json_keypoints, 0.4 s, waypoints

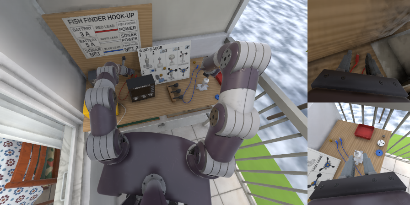R 599 -303 238, 52 -44 -74, -64 -77 0, 28. L 708 298 59, 66 -12 -75, -18 -98 1, 42. Base. Camera 10 9 809, 48 6 -87, 12 -99 0
{"right": {"points": [537.0, -250.8, 326.2, 614.2, -284.9, 237.6, 583.6, -321.4, 237.8]}, "left": {"points": [629.5, 312.7, 148.7, 702.6, 267.2, 59.6, 713.7, 328.4, 59.1]}, "base": [0.0, 0.0, 0.000]}

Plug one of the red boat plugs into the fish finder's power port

{"right": {"points": [535.6, -253.0, 325.2, 613.8, -285.3, 236.7, 583.2, -322.9, 236.6]}, "left": {"points": [631.2, 313.0, 144.9, 705.0, 267.7, 56.2, 716.0, 328.9, 55.9]}, "base": [0.0, -0.1, -0.001]}
